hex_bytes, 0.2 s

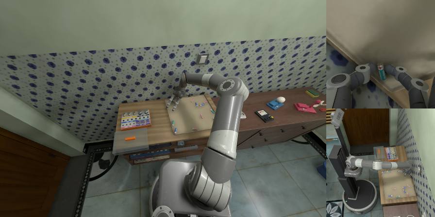R 122 772 722, -19 98 10, -48 0 -88, 19, tips 0 -22 176, 30 122 160, 0 20 178, -30 125 157. Base. Camera 1651, 0 78 63, 100 0 0

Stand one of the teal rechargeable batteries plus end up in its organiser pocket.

800800800800800800EEA8008157FC8008008008007E5800800800800800800800
